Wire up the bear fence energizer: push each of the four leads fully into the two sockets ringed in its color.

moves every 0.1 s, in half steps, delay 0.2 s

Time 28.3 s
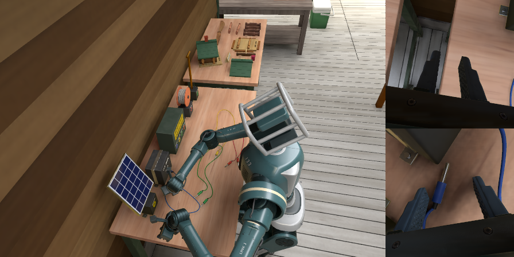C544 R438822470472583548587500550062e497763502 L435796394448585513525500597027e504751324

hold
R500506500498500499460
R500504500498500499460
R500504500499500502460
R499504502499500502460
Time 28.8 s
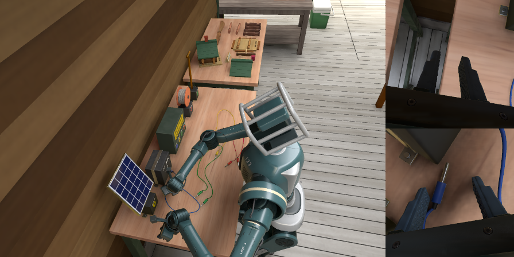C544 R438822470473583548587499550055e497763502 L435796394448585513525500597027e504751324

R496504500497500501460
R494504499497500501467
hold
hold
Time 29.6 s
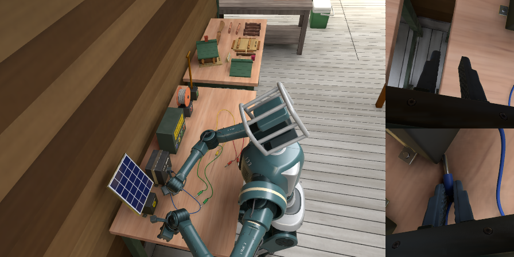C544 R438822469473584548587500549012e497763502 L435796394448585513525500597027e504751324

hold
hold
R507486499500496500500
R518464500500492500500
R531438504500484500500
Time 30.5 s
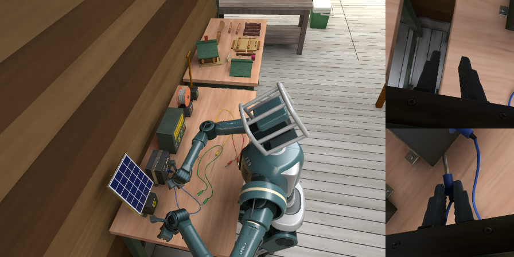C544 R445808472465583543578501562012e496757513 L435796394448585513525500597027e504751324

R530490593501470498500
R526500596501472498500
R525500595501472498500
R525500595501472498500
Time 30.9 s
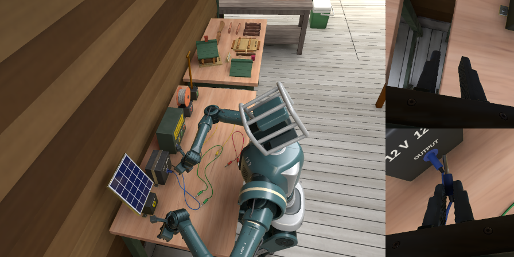C544 R453803490456583534562501579012e503751537 L435796394449585513525500597027e504751324

R525500595500474500500
R525500593500474500500
R525500590500474500500
R519500588500476500500
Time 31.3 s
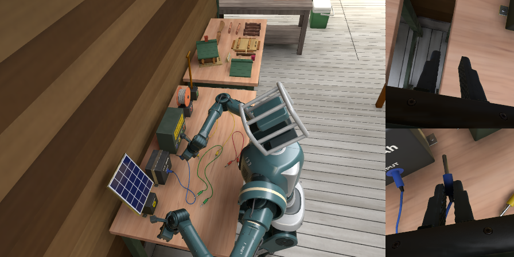C544 R458803511450583525544500590012e520749559 L435796394449585513525500597027e504751324

R515500583500480500500
R510500570500484500500
R505498554500488500500
R501500530
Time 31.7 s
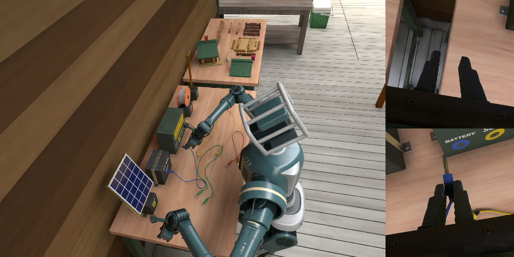C544 R462803529447583516528500596012e541747573 L435796394449585513525500597027e504751324

hold
hold
hold
R495516502
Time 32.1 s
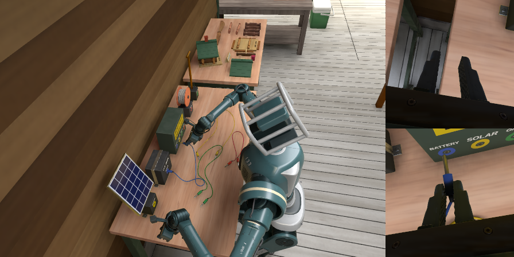C544 R462803535446583514525500597012e548747575 L435796394449585513525500597027e504751324

R491534505498498499500
R488540505
R488534505500500500500
R489524504
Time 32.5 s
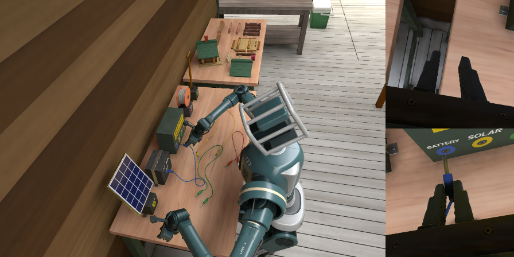C544 R461807535447584513524500597012e548748575 L435796394449585513525500597027e504751324

R487514503
R485504504
R487500505
R487500503
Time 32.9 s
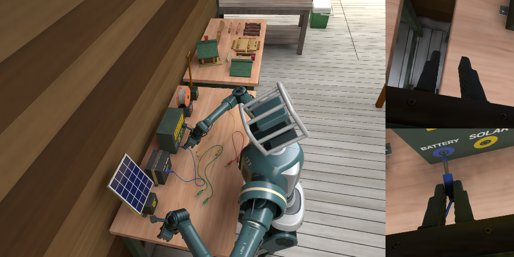C544 R458812536447584513524500597012e546750574 L435796394448585513525500597027e504751324

R487500503
hold
R497498501
hold
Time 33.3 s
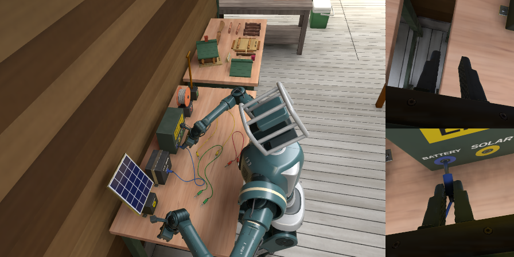C544 R456812537447584513524500597012e544750573 L435796394449585513525500597027e504751324

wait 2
R489498504
R479498505
R475498505
R472498506e483492494
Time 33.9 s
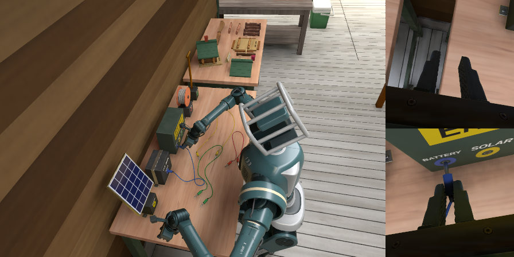C544 R455812537447584513524500597012e543750573 L435796394448585513525500597027e504751324

R470498507
R472498506
R482496505
R490496502
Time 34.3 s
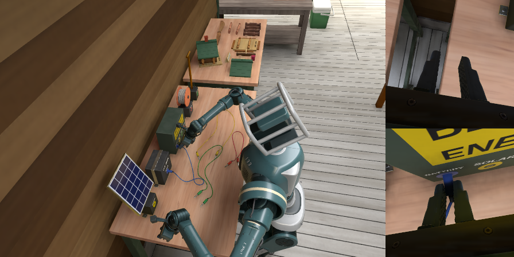C544 R451812538449585513524500597012e540750572 L435796394448585513525500597027e504751324

R500496500
R505496498
R506496496
hold
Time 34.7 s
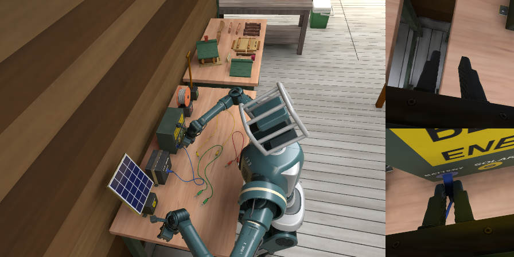C544 R451812538448585513524500597011e540750572 L435796394449585513525500597027e504751324

hold
hold
R504496497500500500515
hold
hold
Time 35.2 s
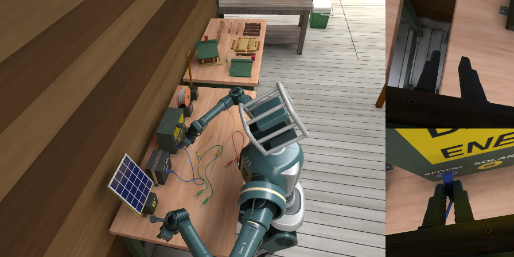C544 R451812538447584513524500597011e541750572 L434796394449585513525500597027e504751324

R502502501
R507492499500498500500 L498492495
R518472495500494500500 L495474487
R522462491500486500500 L493450474
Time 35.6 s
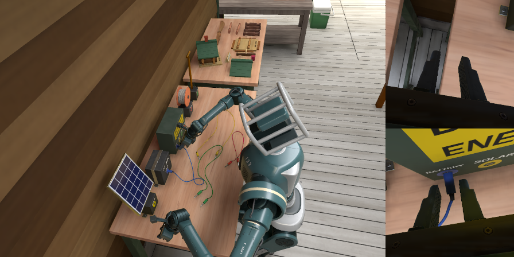C544 R452812538447584513524500597026e541750572 L435796394448585513525500597027e504751324

R522470491500474500500 L491430464
R521480490499466502500 L492428462500498500500
R518484491499462502500 L493442470
R516488490500462500500 L494464481
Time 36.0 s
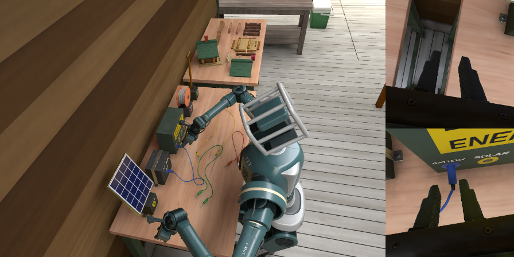C544 R456806536446584507513500599026e546747575 L433786388448585513525500597027e507748322

R514490489500462500500 L497486492
R513492491499462502500
R515492492499462502500
R517492493500462500500 L499500502
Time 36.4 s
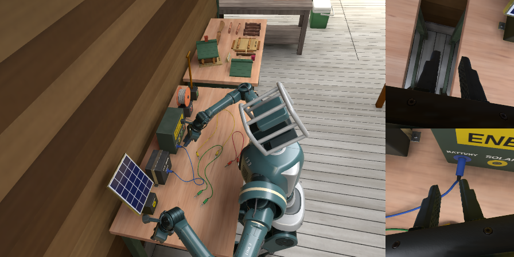C544 R460803534446584491485500599026e553746577 L432778384448585513524500597027e509746321

R514492494500462500500
R514494494499462502517
R517498493499462502500e510494503
R518500495500462500500
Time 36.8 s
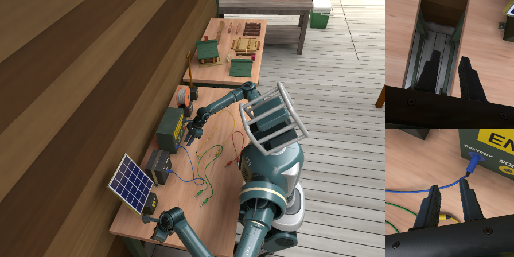C544 R463801532450583476457501590026e558745578 L432778384448585513524500597027e509746321

R516500499500462500500
R516506499500462500500
R516508499500462500500
R516510499499462502500
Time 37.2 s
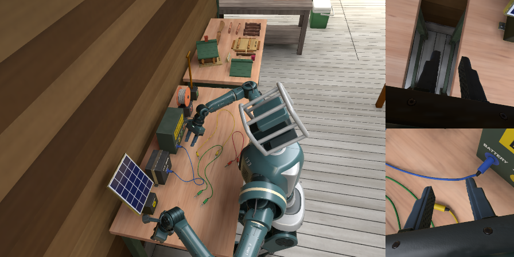C544 R467801531459583462433501574043e559745578 L432778384448585513524500597027e509746321

R515512501501462503500
R513514500502462501500
R512516499500462500500
R511516501500462500500
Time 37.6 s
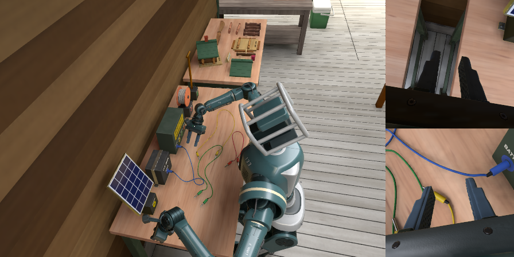C544 R471803531471582451415501552043e558747578 L432778384448585513524500597027e509746321

R513514502500462500500
R513516500500464500500
R511516501501464503500
R508514502499466502500
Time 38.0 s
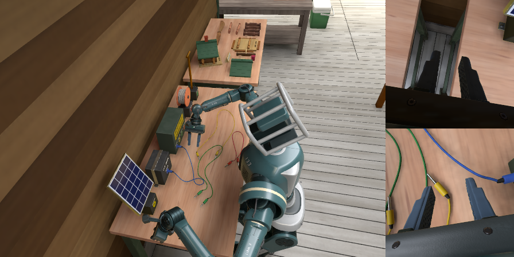C544 R473806531486582445403501526043e553749577 L432778384448585513524500597027e509746321

R506512501500474500500e477500493
R504508500500484500500
hold
hold
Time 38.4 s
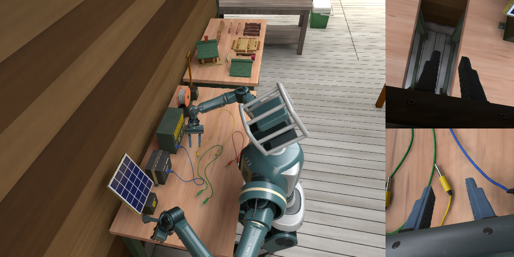C544 R475809531499582442400500502043e548750575 L432778384448585513524500597027e509746321

hold
R507522490502496501484
R514542480502492501500
R512552479503492499500
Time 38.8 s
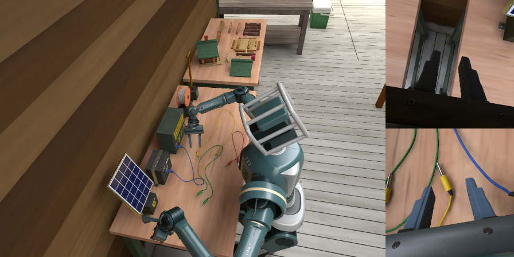C544 R476809531501582442400500499043e548750575 L432778384448585513524500597027e509746321

R508550488
R504538496500498500500
R501522498
hold
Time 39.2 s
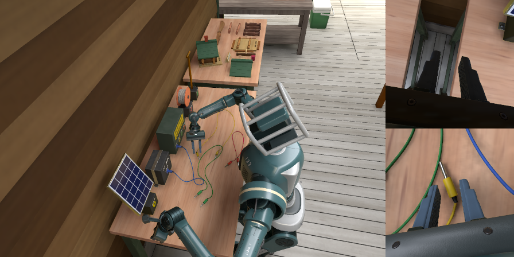C544 R478819528504583444400500494027e546754574 L432778384448585513524500597027e509746321

R500508500500500500472
hold
hold
hold
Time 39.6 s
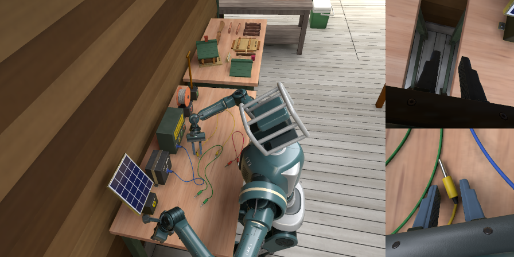C544 R478821528504582443400500493028e546754574 L432778384448585513524500597027e509746321

hold
hold
hold
hold
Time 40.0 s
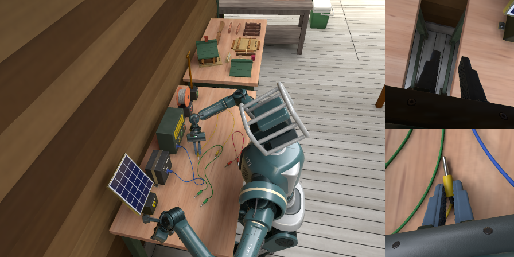C544 R479821528505582443400501493011e546754574 L432778384448585513524500597027e509746321

R494486495502508501500
R491462491502514501500
R488436483499524502500
R486426473497534501500
R481438462498538499500
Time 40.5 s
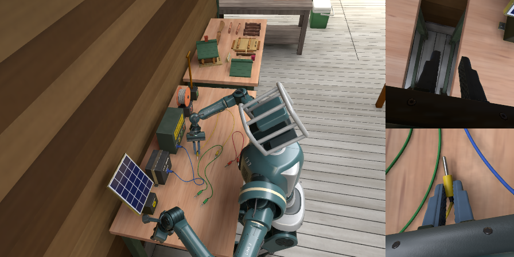C544 R478818527501583444400500498011e547753574 L432778384448585513524500597027e509746321

R477456448500538500500e497478501
R473474438500538500500e486480497
R470486429498538499500
R468496424498540499500
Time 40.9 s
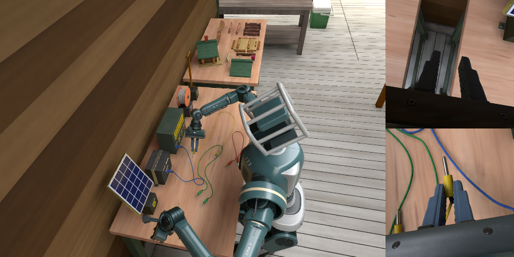C544 R474805518486583445403500525011e550748576 L432778384448585513524500597027e509746321

R467500421500540500500
R468500420500538500500
R468500420500538500500
R469502422498540499500
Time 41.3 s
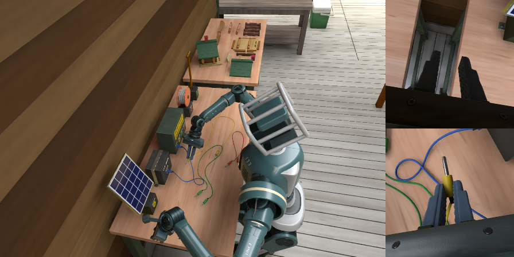C544 R467803502470583452415500552011e542746573 L432778384448585513524500597027e509746321

R468500424498540499500
R469500422500538500500
R469502422500540500500
R468502424500540500500
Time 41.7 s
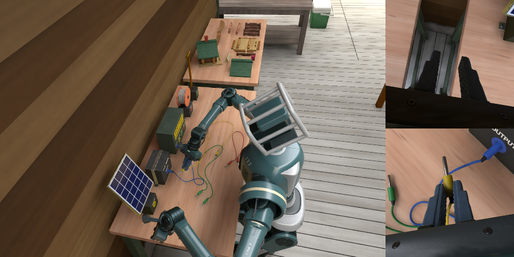C544 R459803485458583462433500574011e527746565 L432778384448585513524500597027e509746321

R468502424500540500500e427508417
R468500424499540502500
R468500424501540503500
R470500425500538500500
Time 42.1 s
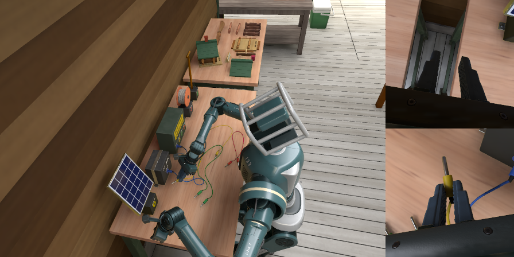C544 R452804468449583476458500591011e511748549 L432778384448585513524500597027e508746321

R471500423500538500500
R470500425500538500500
R471500428499538502500
R471506437499538502500
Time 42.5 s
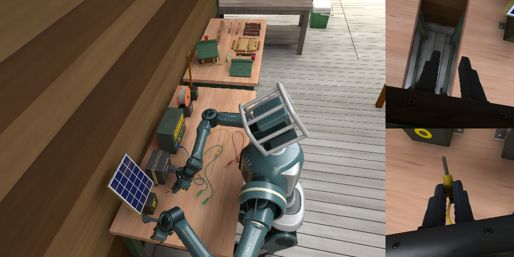C544 R446804451444582493486499599011e499751526 L432778384448585513524500597027e508746321

R471510450501538503500
R473514473501530503500
R479516492499522502500
R488510501
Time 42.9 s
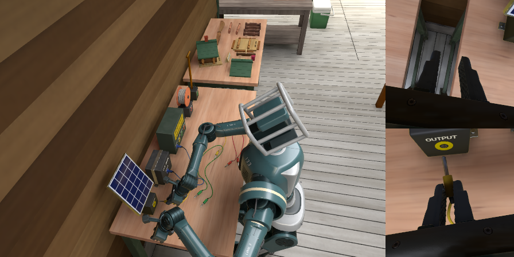C544 R439805437444582510515499599011e495753503 L432778384448585513524500597027e508746321

R497504501500504500500
hold
hold
R494514504498498499500
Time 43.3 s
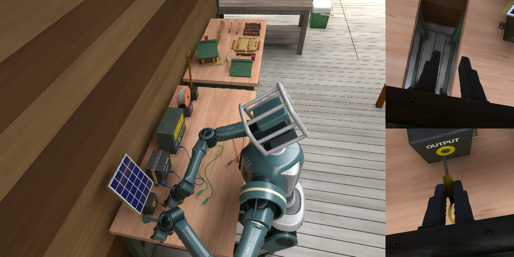C544 R437807436445582515526499597011e495754497 L432778384448585513524500597027e508746321

R488526507
R485524508
R484516505
R485508504
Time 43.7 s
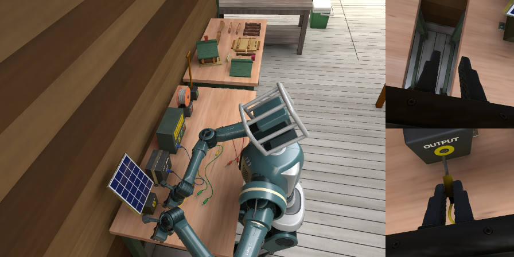C544 R435810437445582515525500597011e495756497 L432778384448585513524500597027e509746321

R485502504
R479498505
R472498506499500502500
R472498506
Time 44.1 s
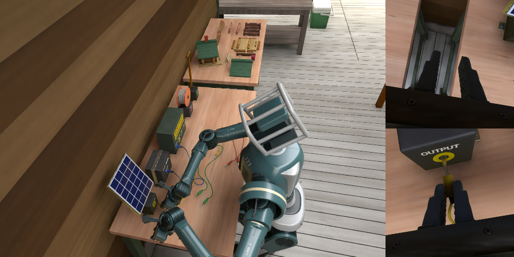C544 R432812438445582515525500597011e496757496 L432778384448585513524500597027e509746321

R470498507
R467498508
R467496508
R482496505
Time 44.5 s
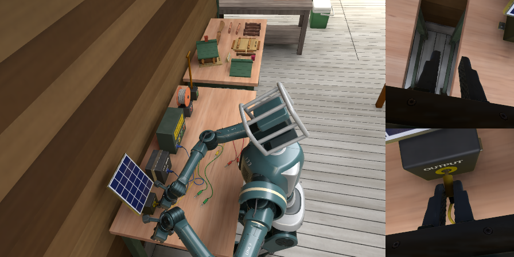C544 R427813439446583514525500597011e496757495 L432778384448585513524500597027e509746321

R492496503
R500496500
R507496499
R508496497
